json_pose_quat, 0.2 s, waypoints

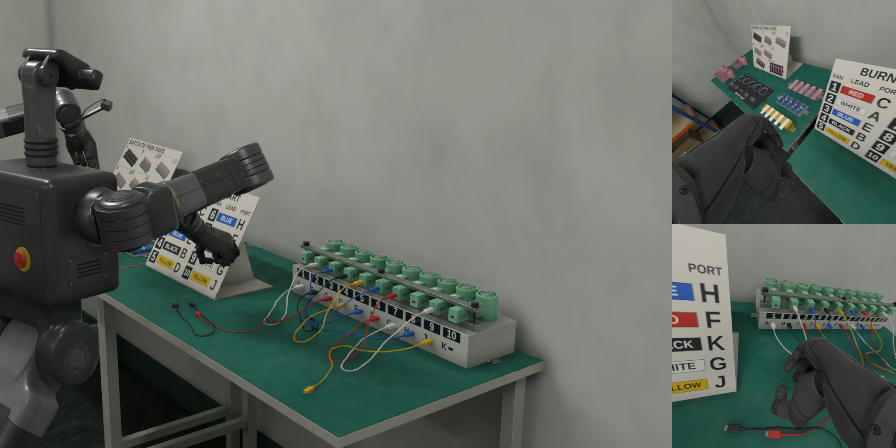R 517 21 127, 28 27 -92, 70 -71 0, 11, tips 17 28 106, 18 66 108, 6 43 74, -10 40 66, -22 40 59. L 473 427 321, 14 -26 -96, -65 -75 10, 13, tips 17 -27 107, 17 -67 108, 7 -43 74, -10 -40 66, -22 -40 59. Base. Camera -1015 -1475 776, 78 57 -25, 59 -80 1
{"right": {"position": [0.517, 0.021, 0.127], "rotation": [0.073, -0.907, -0.372, -0.183], "gripper": 0.011, "thumb": [0.017, 0.028, 0.106], "index": [0.018, 0.066, 0.108], "middle": [0.006, 0.043, 0.074], "ring": [-0.010, 0.040, 0.066], "little": [-0.022, 0.040, 0.059]}, "left": {"position": [0.473, 0.427, 0.321], "rotation": [0.098, 0.929, -0.339, 0.113], "gripper": 0.013, "thumb": [0.017, -0.027, 0.107], "index": [0.017, -0.067, 0.108], "middle": [0.007, -0.043, 0.074], "ring": [-0.010, -0.040, 0.066], "little": [-0.022, -0.040, 0.059]}, "base": [0.000, 0.000, 0.000]}

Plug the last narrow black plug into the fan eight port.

{"right": {"position": [0.500, 0.086, 0.076], "rotation": [0.095, -0.866, -0.456, -0.181], "gripper": 0.012, "index": [0.017, 0.066, 0.109], "little": [-0.021, 0.040, 0.059]}, "left": {"rotation": [0.095, 0.931, -0.333, 0.116], "thumb": [0.016, -0.027, 0.106], "little": [-0.021, -0.040, 0.059]}, "base": [0.000, 0.001, 0.001]}
